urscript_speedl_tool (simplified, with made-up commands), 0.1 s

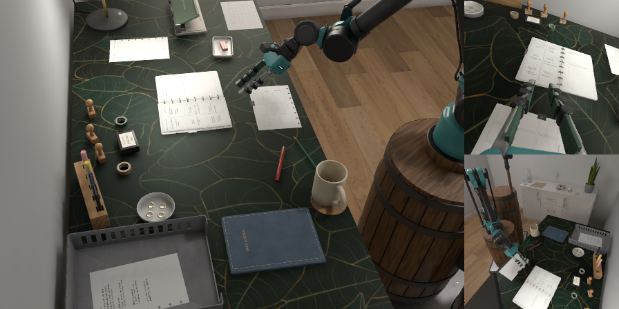R 65 1007 1273, -71 69 -13, -23 -5 97, 30. Camera 1109, 2 72 70, 100 -3 0

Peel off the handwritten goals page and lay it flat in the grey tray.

speedl(in_tool([-0.009, -0.003, 0.056, -0.01, 0.09, 0.23]), a=5)
rq_move(190)
